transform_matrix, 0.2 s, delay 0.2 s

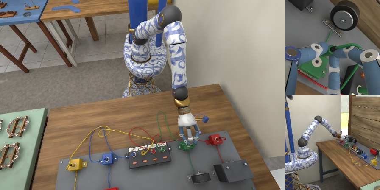R 728 201 111, 85 16 -51, 25 -96 12, 7, tips 0 -16 146, 5 7 142, -6 7 145. Base. Camera 836 -33 764, -52 2 -85, 7 100 -2
matrix: 0.467 0.248 0.848 0.728 0.224 -0.962 0.158 0.201 0.855 0.116 -0.505 0.111; gripper: 0.007; thumb: 0.000 -0.016 0.146; index: 0.005 0.007 0.142; middle: -0.006 0.007 0.145
base: 0.000 0.000 0.000

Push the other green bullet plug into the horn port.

matrix: 0.482 0.250 0.840 0.721 0.241 -0.959 0.148 0.195 0.842 0.131 -0.523 0.085; gripper: 0.012; thumb: 0.000 0.008 0.132; index: -0.012 -0.008 0.127; middle: 0.018 -0.010 0.124
